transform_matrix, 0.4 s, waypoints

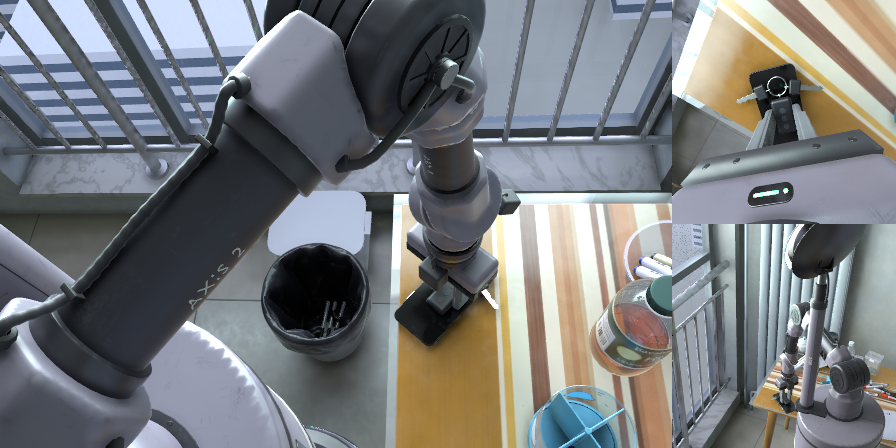R 308 318 25, 0 0 -100, 76 -65 0, 31. Camera 281 -12 850, -15 46 -87, 99 7 -13
matrix: 0.654 0.756 0.004 0.308 0.756 -0.654 0.001 0.318 0.003 0.003 -1.000 0.025; gripper: 0.031

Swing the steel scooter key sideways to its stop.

matrix: 0.654 0.756 0.005 0.308 0.756 -0.654 0.001 0.318 0.004 0.003 -1.000 0.029; gripper: 0.046
